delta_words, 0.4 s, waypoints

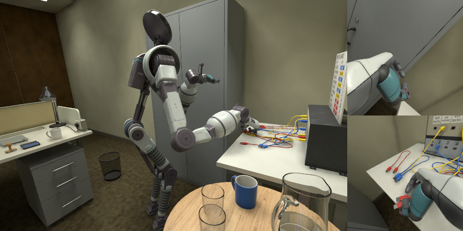R 521 461 1200, -2 81 58, 98 13 -14, 9, tips 25 38 133, 27 79 136, 8 54 93. L 351 92 1362, 94 34 -2, -2 0 -100, 7, tips 24 -39 133, 27 -78 135, 9 -54 93. Base. Camera 1251, -2 24 97, 100 7 0

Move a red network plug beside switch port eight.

R left 1 down 5 away 4 tipaway 0 close 9t499505501i500491500m500500500 L right 0 close 1t500500500i500500500m500500500 B500500500
